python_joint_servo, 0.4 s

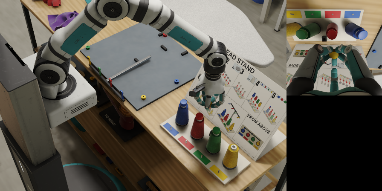R joints 37 34 95 0 51 -76, 514 -344 1015, 0 0 -100, 78 62 0, 22, tips 0 -18 147, 17 -5 146, 11 15 147, -12 17 146, -19 -6 146. Torso joints 751. Base. Camera -344 -1069 2259, 41 54 -74, 80 -60 0
arm.servo_j([0.652, 0.593, 1.653, 0.005, 0.898, -1.327])
arm.gripper.move(0.022)
arm.move_thumb(0.000, -0.018, 0.147)
arm.move_index(0.017, -0.005, 0.146)
arm.move_middle(0.011, 0.015, 0.147)
arm.move_ring(-0.012, 0.017, 0.146)
arm.move_little(-0.019, -0.006, 0.146)
torso.move(0.751)
base.move(0.000, 0.000, 0.000)

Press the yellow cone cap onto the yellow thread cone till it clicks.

arm.servo_j([0.804, 0.702, 1.442, 0.000, 0.998, -1.475])
arm.gripper.move(0.007)
arm.move_thumb(0.000, -0.004, 0.139)
arm.move_index(0.001, 0.000, 0.137)
arm.move_middle(-0.002, -0.002, 0.135)
arm.move_ring(-0.001, 0.002, 0.137)
arm.move_little(-0.001, -0.001, 0.136)
